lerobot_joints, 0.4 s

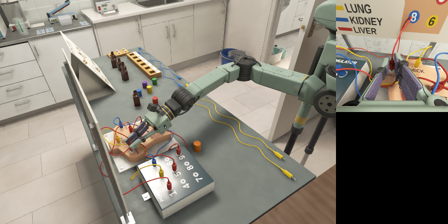R joints 80 91 -90 94 -108 21 19, 908 -266 74, 93 11 -34, 13 -99 3, 12. Torso joints 568. Base. Camera 1032 283 611, -35 -71 -60, -87 49 -7
{"j1.pos": 80.3, "j2.pos": 91.2, "j3.pos": -89.7, "j4.pos": 94.5, "j5.pos": -108.0, "j6.pos": 21.1, "j7.pos": 18.9, "grip.pos": 10, "t1.pos": 568.4, "forward.pos": 0.0, "left.pos": 0.0, "turn_left.pos": 0.0}

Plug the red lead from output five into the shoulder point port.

{"j1.pos": 79.8, "j2.pos": 90.2, "j3.pos": -90.7, "j4.pos": 93.9, "j5.pos": -108.5, "j6.pos": 21.0, "j7.pos": 18.3, "grip.pos": 5, "t1.pos": 568.2, "forward.pos": 0.0, "left.pos": -0.2, "turn_left.pos": 0.0}
